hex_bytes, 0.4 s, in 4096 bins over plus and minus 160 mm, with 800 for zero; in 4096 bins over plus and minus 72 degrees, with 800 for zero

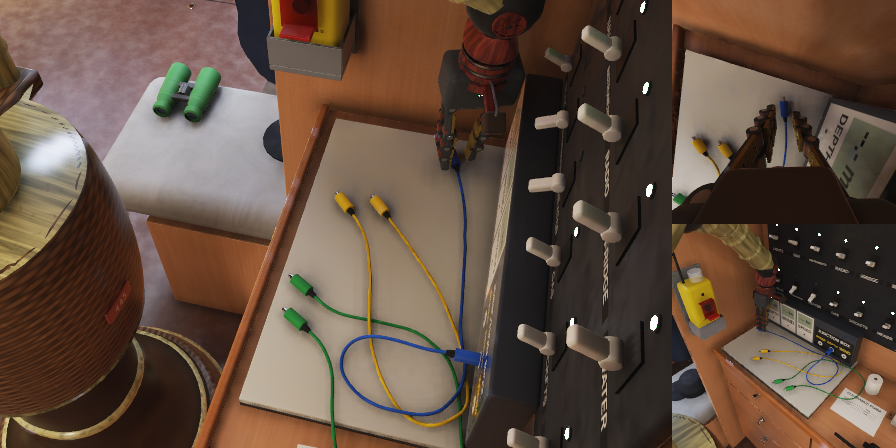R 172 708 656, -2 99 14, 100 1 9, 26. Camera 1648, 0 80 59, 100 0 0

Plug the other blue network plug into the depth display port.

7EC80D8D4800800800CDE
